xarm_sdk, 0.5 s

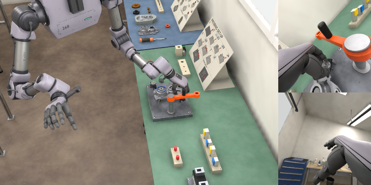R 569 -330 464, 88 -15 -44, 32 -50 80, 96, tips 15 -12 123, 26 105 124, 5 106 125, -16 106 122, -40 102 103. L 404 383 81, -1 1 -100, -76 -65 0, 20, tips 15 -29 124, 22 -65 126, 5 -63 125, -12 -41 57, -28 -39 52. Base. Camera 1422 -563 1333, -63 41 -66, 60 80 -7
right.set_servo_cartesian([568.8, -330.3, 464.3, 118.8, -23.4, 68.0])
right.set_gripper_position(850)
right.move_thumb(15.0, -12.1, 123.1)
right.move_index(25.9, 105.4, 124.4)
right.move_middle(5.0, 106.3, 125.3)
right.move_ring(-16.1, 106.2, 121.7)
right.move_little(-39.7, 102.0, 103.2)
left.set_servo_cartesian([404.1, 383.3, 80.8, 179.9, 0.5, -49.4])
left.set_gripper_position(180)
left.move_thumb(15.0, -28.8, 124.2)
left.move_index(22.1, -65.4, 126.1)
left.move_middle(5.0, -62.7, 124.8)
left.move_ring(-11.6, -41.1, 56.6)
left.move_little(-27.5, -39.1, 51.8)
base.move(0.0, 0.0, 0.0)

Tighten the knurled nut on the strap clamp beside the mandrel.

right.set_servo_cartesian([568.8, -330.7, 464.6, 118.8, -23.4, 68.1])
right.move_thumb(15.0, -12.0, 123.1)
left.set_servo_cartesian([405.1, 382.2, 79.7, 180.0, 0.0, -102.9])
left.set_gripper_position(48)
left.move_thumb(19.1, -60.9, 111.4)
left.move_index(20.0, -44.8, 119.1)
left.move_middle(5.0, -50.3, 119.0)
left.move_ring(-11.6, -42.5, 55.8)
left.move_little(-27.3, -39.4, 51.4)
base.move(-0.1, -0.2, 0.0)
